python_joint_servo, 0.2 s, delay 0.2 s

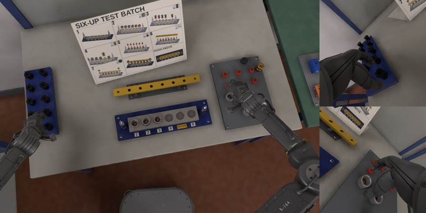R joints 92 62 -115 89 69 -34 35, 590 -346 49, 0 0 -100, 99 12 0, 58, tips 13 4 104, 20 74 105, 5 74 105, -8 34 55, -18 33 50. L joints 103 80 -123 109 51 -46 61, 501 413 64, 0 1 -100, -97 -23 0, 51, tips 13 -7 104, 20 -71 105, 5 -72 105, -8 -33 56, -18 -33 50. Torso joints 751. Base. Camera 264 -34 1170, 25 -1 -97, -6 -100 0
right.servo_j([1.608, 1.077, -2.002, 1.559, 1.209, -0.585, 0.614])
right.gripper.move(0.058)
right.move_thumb(0.013, 0.004, 0.104)
right.move_index(0.020, 0.074, 0.105)
right.move_middle(0.005, 0.074, 0.105)
right.move_ring(-0.008, 0.034, 0.055)
right.move_little(-0.018, 0.033, 0.050)
left.servo_j([1.791, 1.393, -2.153, 1.895, 0.885, -0.804, 1.073])
left.gripper.move(0.051)
left.move_thumb(0.013, -0.007, 0.104)
left.move_index(0.020, -0.071, 0.105)
left.move_middle(0.005, -0.072, 0.105)
left.move_ring(-0.008, -0.033, 0.056)
left.move_little(-0.018, -0.033, 0.050)
torso.move(0.751)
base.move(0.000, 0.000, 0.000)

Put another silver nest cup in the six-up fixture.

right.servo_j([1.566, 1.053, -2.004, 1.527, 1.180, -0.551, 0.636])
right.gripper.move(0.030)
right.move_thumb(0.013, 0.019, 0.104)
right.move_index(0.020, 0.058, 0.105)
right.move_middle(0.005, 0.059, 0.105)
right.move_little(-0.017, 0.033, 0.050)
left.move_middle(0.005, -0.071, 0.105)
left.move_ring(-0.008, -0.034, 0.055)
left.move_little(-0.017, -0.032, 0.049)
base.move(0.000, 0.000, 0.001)
